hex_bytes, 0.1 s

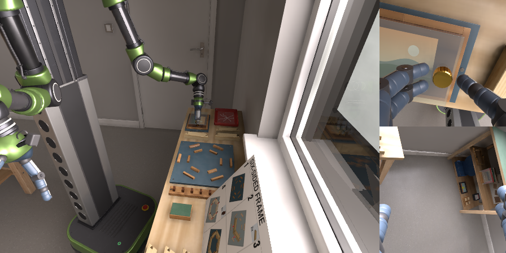R -370 375 299, 28 68 -68, -24 -63 -74, 126, tips 0 -75 146, 12 74 147, -12 74 147. L 49 660 1124, -2 100 0, -2 0 -100, 34, tips 0 26 146, 12 -25 147, -12 -25 146. Base. Camera 722, 0 53 85, 100 0 0

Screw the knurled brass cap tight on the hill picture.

800800800800800800000800800800800800800800800800808800807802802569BBE800800800800800800800800800800800800
